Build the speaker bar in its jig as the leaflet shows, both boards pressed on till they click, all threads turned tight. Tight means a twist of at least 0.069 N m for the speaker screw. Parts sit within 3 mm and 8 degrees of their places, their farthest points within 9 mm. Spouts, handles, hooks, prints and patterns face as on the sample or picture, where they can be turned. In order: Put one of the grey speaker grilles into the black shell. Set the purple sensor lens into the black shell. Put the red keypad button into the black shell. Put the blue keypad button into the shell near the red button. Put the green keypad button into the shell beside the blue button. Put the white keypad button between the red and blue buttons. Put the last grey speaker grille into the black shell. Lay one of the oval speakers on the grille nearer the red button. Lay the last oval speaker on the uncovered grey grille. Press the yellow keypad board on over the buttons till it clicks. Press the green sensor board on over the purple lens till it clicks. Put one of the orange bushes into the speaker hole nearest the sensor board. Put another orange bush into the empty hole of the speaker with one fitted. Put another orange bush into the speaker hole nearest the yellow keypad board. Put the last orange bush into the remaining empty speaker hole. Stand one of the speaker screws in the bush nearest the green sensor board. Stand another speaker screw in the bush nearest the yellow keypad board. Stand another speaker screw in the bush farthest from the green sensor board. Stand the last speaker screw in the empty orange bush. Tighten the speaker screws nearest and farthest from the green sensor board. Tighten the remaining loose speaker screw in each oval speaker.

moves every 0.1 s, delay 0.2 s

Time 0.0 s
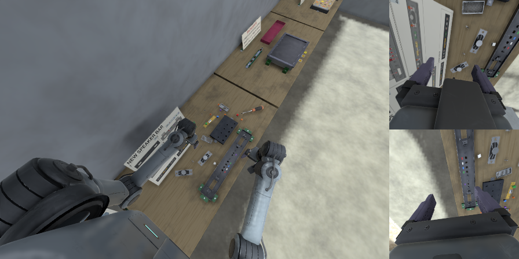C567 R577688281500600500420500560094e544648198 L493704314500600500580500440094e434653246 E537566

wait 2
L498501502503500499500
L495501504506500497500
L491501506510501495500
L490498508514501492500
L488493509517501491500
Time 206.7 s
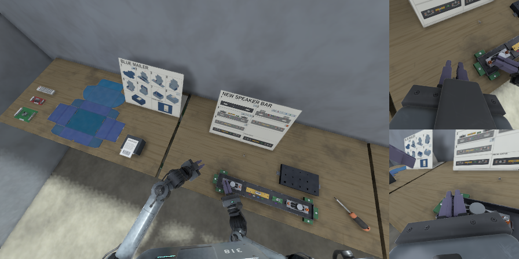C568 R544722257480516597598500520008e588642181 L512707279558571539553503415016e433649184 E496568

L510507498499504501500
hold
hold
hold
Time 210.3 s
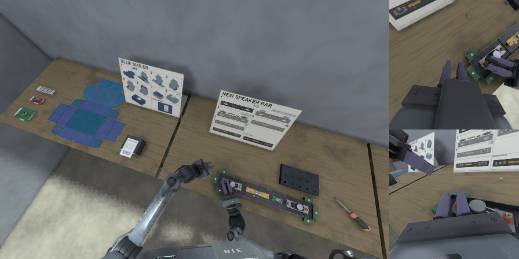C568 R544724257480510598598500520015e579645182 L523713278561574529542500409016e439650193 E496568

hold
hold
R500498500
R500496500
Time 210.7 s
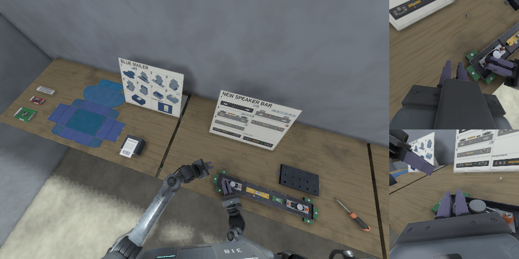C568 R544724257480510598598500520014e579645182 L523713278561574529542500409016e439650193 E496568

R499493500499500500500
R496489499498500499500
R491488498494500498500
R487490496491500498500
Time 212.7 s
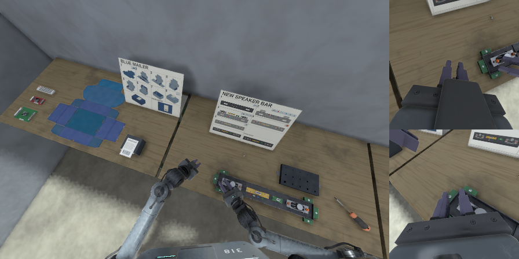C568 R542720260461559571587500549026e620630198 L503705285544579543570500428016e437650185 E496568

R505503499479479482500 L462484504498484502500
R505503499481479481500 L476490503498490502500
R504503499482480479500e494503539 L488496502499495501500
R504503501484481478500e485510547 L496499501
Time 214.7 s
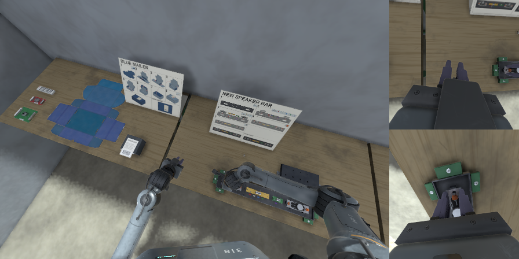C568 R547730260500600500534500594026e616631239 L482696287527582551588500453016e432647176 E496568

R500501500
hold
R500500500500500500484
hold
hold
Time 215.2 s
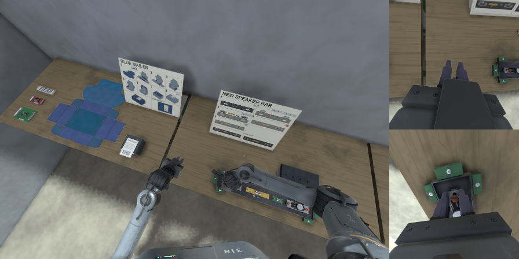C568 R547732260500600500534500594026e615631239 L482696287527582551588500453016e432647176 E496568

hold
hold
hold
hold
hold
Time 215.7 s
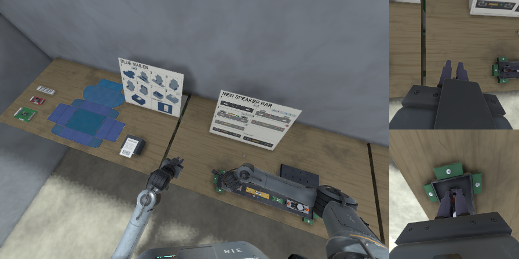C568 R547732260500600500534500594013e615631239 L482696287527582551588500453016e432647176 E496568

R500488500
R502477501
R512478507500500502500
R524486513501499504500
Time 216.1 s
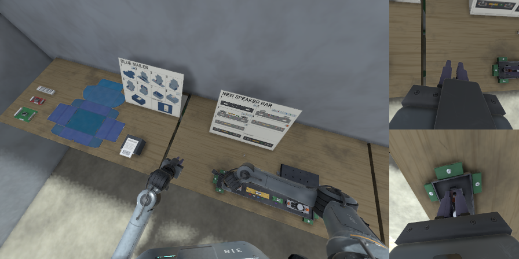C568 R547730260500600500534500594013e616631239 L481696287527582551588500453016e432647176 E496568

R539493520502499506500
R550497527503499508500
R555498530503499509500 L500500500
R554499529503498509500
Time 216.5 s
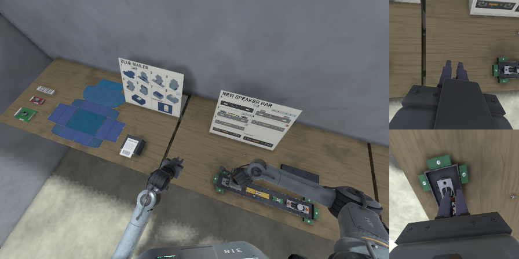C568 R557723265495600502533500594013e626622238 L482696287527582551588500453016e433647176 E496568

R542504523503498507500
R529511516502499505500
R514519507
R504523502
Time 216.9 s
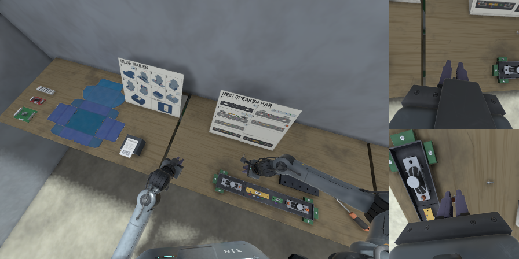C568 R579723277482598506531500595013e637608235 L482696287527582551588500453016e432647176 E496568

R500516500
hold
R501500500
hold
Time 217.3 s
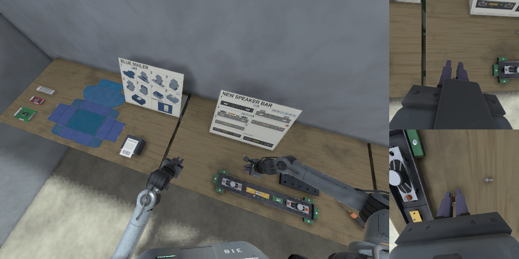C568 R583731279480598506531500595013e635612235 L481696287527582551588500453016e432647176 E496568

hold
R499502500
R500505500
R500508500
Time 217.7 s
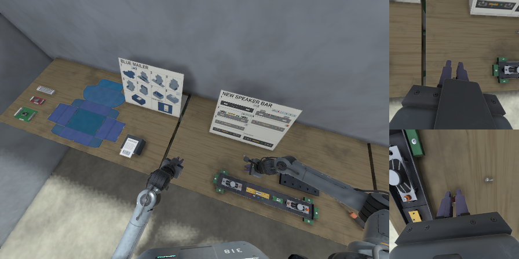C568 R583731279480598506531500595013e635612235 L481696287527582551588500453016e432647176 E496568

R500510500
R500509500
R500507499
hold
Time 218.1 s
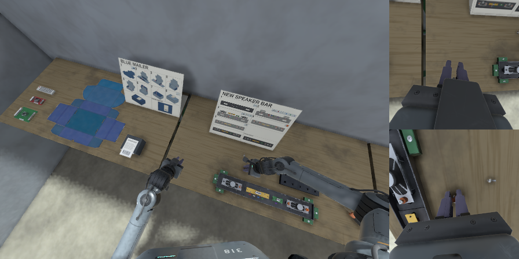C568 R583734280480598506531500595013e633614235 L481696287527582551588500453016e432647176 E496568

hold
hold
R500500500
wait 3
R500500500500500500510
R500500500500500500507
hold
hold
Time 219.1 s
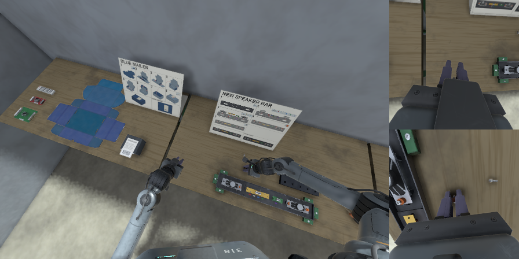C568 R583736279480598506531500595013e633615235 L481696287527582551588500453016e432647176 E496568

hold
hold
hold
hold
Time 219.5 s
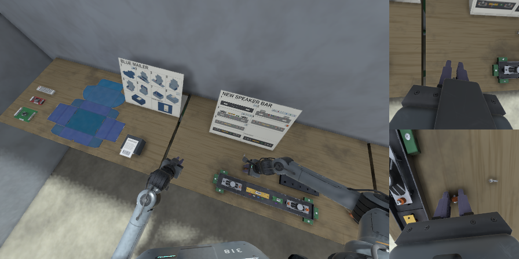C568 R583736279480598506531500595020e633615235 L481696287527582551588500453016e432647176 E496568

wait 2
R500489500
R500479500500502500500
R504478502500507499500
R506483502499514498508
R509490503498525497500
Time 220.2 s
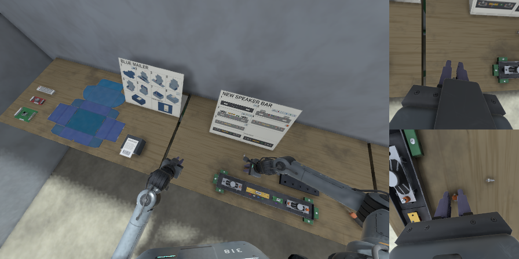C568 R583731279480598506532500595020e635612235 L481696287527582551588500453016e432647176 E496568

R512497504497533496500
R514500505497537496500
R515500506496538496500
R515500505495539497500
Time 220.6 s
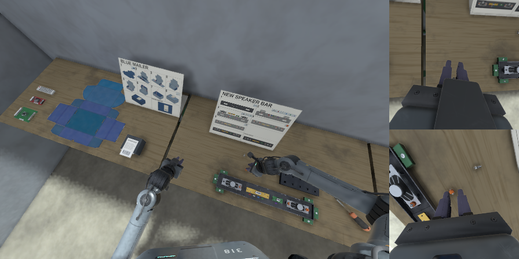C568 R587726281488599509563500578020e637609233 L481696287527582551588500453016e432647176 E496568

R515500506495539498500
R515500505495538498500
R515500505495538499500
R515500505494539500500
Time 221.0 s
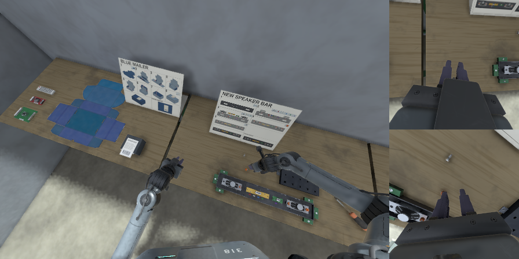C568 R593726283497600507595501530028e635611233 L481696287527582551588500453016e432647176 E496568

R515500506494539501500
R515499506495539501500
R515500505495539502500
R516500505495538503500
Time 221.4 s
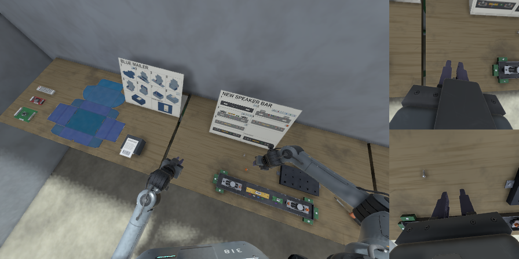C568 R600726286499600499596500472028e633614234 L481696287527582551588500453016e432647176 E496568

R515500506496538504500
R515500506497539504500
R515500504497538505500
R515499505498538505500
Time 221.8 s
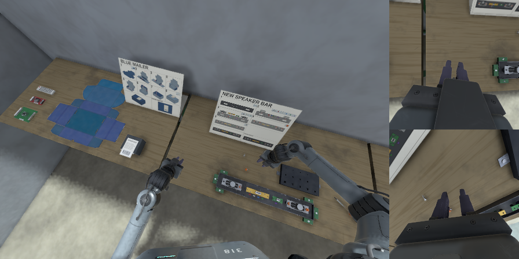C568 R607726288492600494564500423028e632616234 L481696287527582551588500453016e432647176 E496568

R516499505499538505500
R515500505500537505500
R514500504500534505500
R510500504500526504500
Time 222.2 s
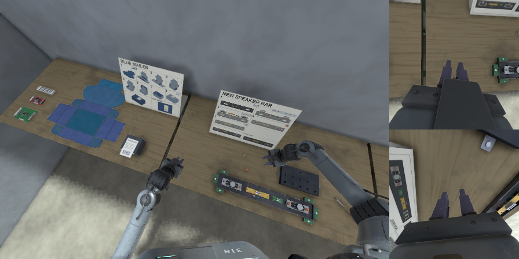C568 R613726290482598498510500401028e633616231 L481696287527582551588500453016e432647176 E496568

R506500503501517502500
R502500501501508501500
R501500500
hold
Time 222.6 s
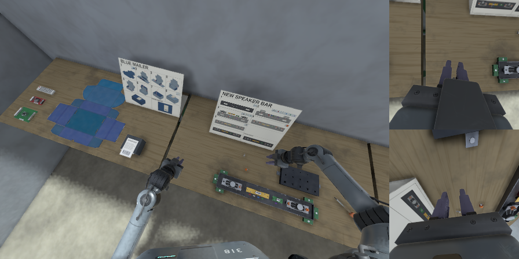C568 R618726292477597507470500405028e634616226 L482696287527582551588500453016e432647176 E496568

hold
hold
B497508500
B491522500
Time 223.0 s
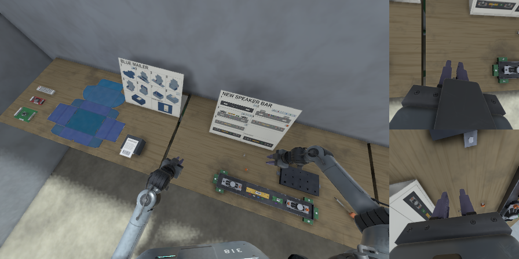C568 R618726292477597508468500405028e634616226 L481696287527582551588500453016e432647176 E496568

B486537500
B482546500
B481549500
B482546500
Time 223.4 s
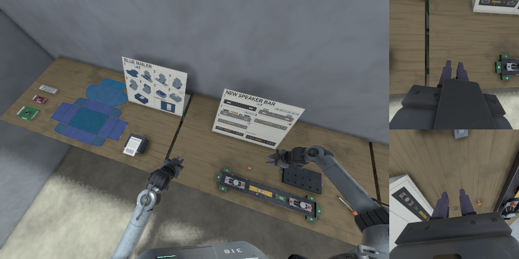C568 R613724289477597508469500405028e629615222 L477695284527582551588500453016e427645172 E496568

B485537500
B490524500
hold
hold
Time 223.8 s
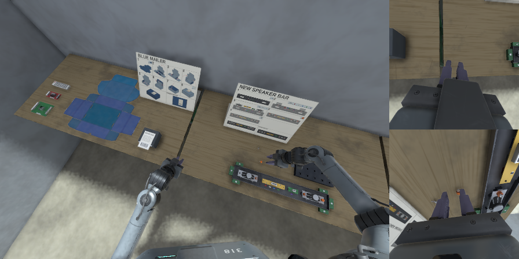C568 R612723288477597508469500405028e629613222 L476693283527582551588500453016e428644171 E496568

hold
hold
hold
hold
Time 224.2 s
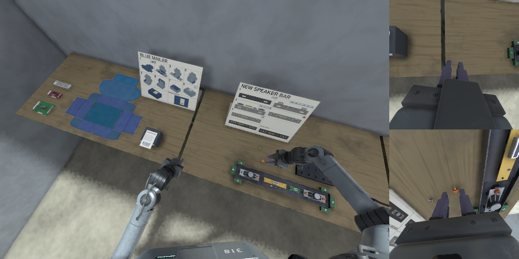C568 R618725284477597508468500405028e633616217 L481696280527582551588500452016e431647168 E496568

hold
hold
hold
R500501500
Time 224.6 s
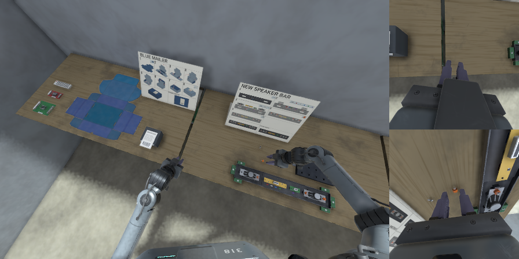C568 R617726283477597508468500405028e633616217 L481696279527582551588500452016e431647168 E496568

R500502500
R499502500
R499502500
R500502500
R500502500
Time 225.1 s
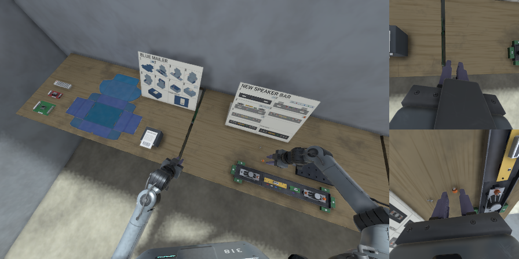C568 R617726283477597508468500405028e632616217 L481696279527582551588500452016e431647168 E496568

hold
hold
hold
R500501500
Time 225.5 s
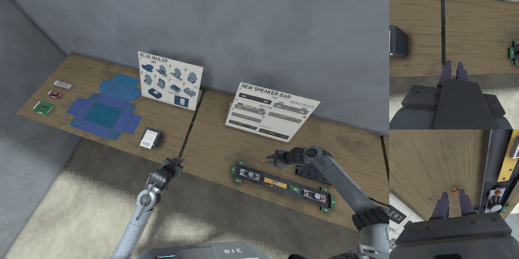C568 R617727284477597508468500405028e632617218 L481696279527582551588500452016e431647168 E496568

hold
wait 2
R499507499
R499514499
R499514500
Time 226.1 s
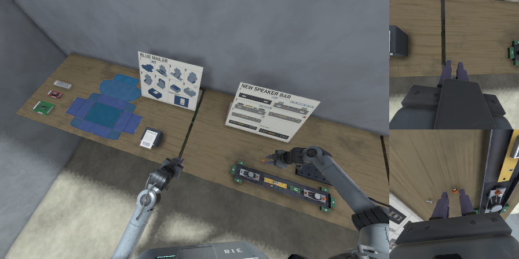C568 R617727284477597508468500405028e632617218 L481696279527582551588500452016e431647168 E496568

R500510501
R500509501
R500510500
R500508500
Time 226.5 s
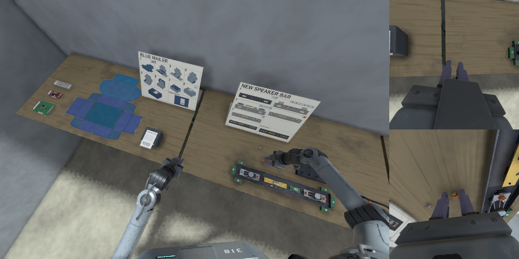C568 R617733284477597508468500405028e629620219 L481696280527582551588500452016e431647168 E496568

R500505500
hold
hold
R500501500500500500480
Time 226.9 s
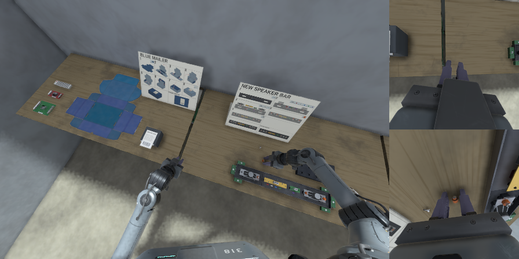C568 R617736284477597508468500405028e627622221 L481696280527582551588500452016e431647168 E496568

hold
hold
hold
hold
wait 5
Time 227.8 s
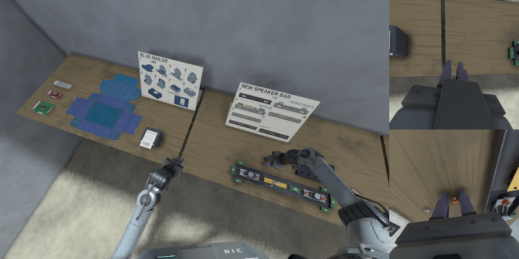C568 R617736283477597508468500405027e627622221 L481696279527582551588500452016e431647168 E496568

hold
hold
R500492500
R500481500500499500500
R500468500500498500500
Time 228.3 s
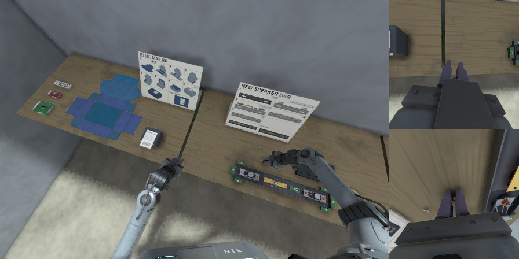C568 R617736283477597508468500405013e627622221 L481696279527582551588500452016e431647168 E496568

R499461500500496500500
R497469499500487500500
R493482498499477501500
R490492497499469501500
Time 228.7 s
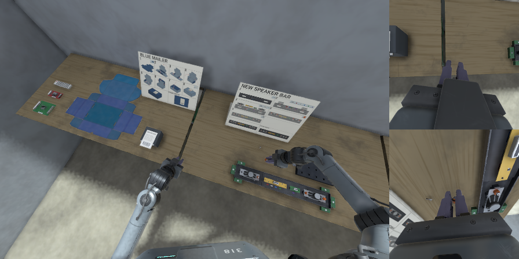C568 R617723283477597507471501404013e634615217 L481696279527582551588500452016e431647168 E496568

R489498496500464500500
R488500495500462499500
R486499494500462499500
R484499494501462499500
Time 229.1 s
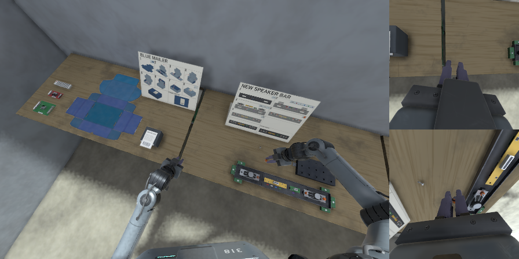C568 R613719282476597496515500401013e634612223 L481696279527582551588500452016e431647168 E496568

R483499493502461498500
R481499492503462497500
R479499492506463495500
R476499491511465494500
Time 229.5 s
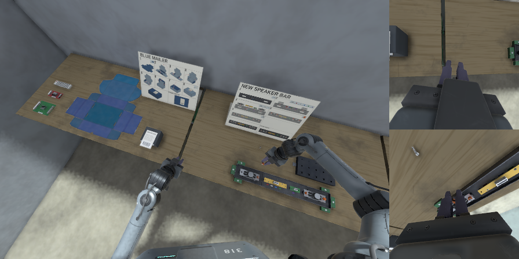C568 R606718279484598486568500426013e632612228 L481696279527582551588500452016e431647168 E496568

R474499489516468493500
R474499489522476493500
R475498490525483495500e515487467
R481498492524490497500e511491464
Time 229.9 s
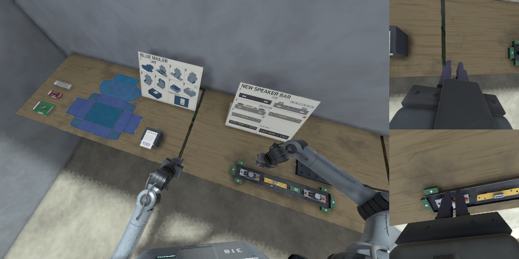C568 R596718275499600497596500472013e634610226 L481696280527582551588500452016e431647168 E496568

R486498495522495498500e506496466
R489499496521497499500e501503468
R490500497520498499500e496510469
R492499497520498499500e490517469
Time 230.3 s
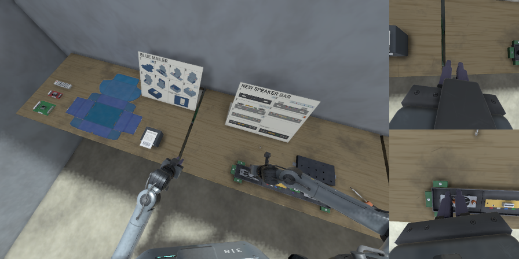C568 R587717272503595531600500490013e639607212 L481696279527582550588500452016e431647168 E496568

R492499497522499498500e483523468
R492500496526500498500
R491500496528500498500
R492500497529500497500
